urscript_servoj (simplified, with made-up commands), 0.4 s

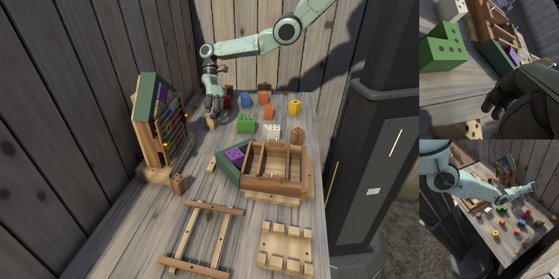R joints -66 37 43 39 -94 -140, 189 574 90, -11 32 -94, -95 -30 0, 43, tips 20 25 148, 31 87 150, 8 87 150, -13 48 79. Torso joints 831. Base. Camera -758 585 637, 80 1 -59, -6 -99 -10
servoj([-1.1554, 0.6535, 0.7480, 0.6860, -1.6392, -2.4462])
rq_move(160)
set_thumb([0.020, 0.025, 0.148])
set_index([0.031, 0.087, 0.150])
set_middle([0.008, 0.087, 0.150])
set_ring([-0.013, 0.048, 0.079])
set_torso([0.831])
set_base([0.000, 0.000, 0.0000])

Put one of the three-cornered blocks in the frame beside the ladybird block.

servoj([-1.1458, 0.6673, 0.6972, 0.6826, -1.6157, -2.4760])
rq_move(159)
set_index([0.031, 0.088, 0.150])
set_middle([0.008, 0.088, 0.150])
set_base([0.000, 0.000, 0.0001])
